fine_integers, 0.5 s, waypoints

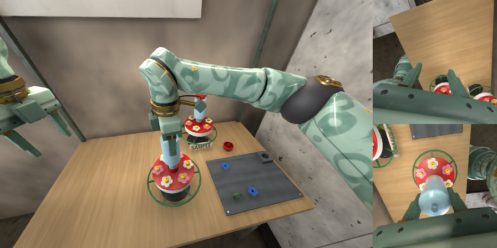R 423 50 258, 0 1 -100, -95 -30 -1, 56. L 379 340 316, 1 0 -100, 95 -32 1, 60. Base. Head 0 38. Camera 159 0 542, 79 0 -61, 0 -100 0
42325,4963,25844,-25295,18474,21,5620,37852,33971,31642,25410,18336,141,5965,0,0,0,-2,6612

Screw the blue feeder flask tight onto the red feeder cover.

42329,4967,25859,-25405,18523,159,6920,37897,33925,31629,25286,18540,115,5965,19,11,-2,-27,6610
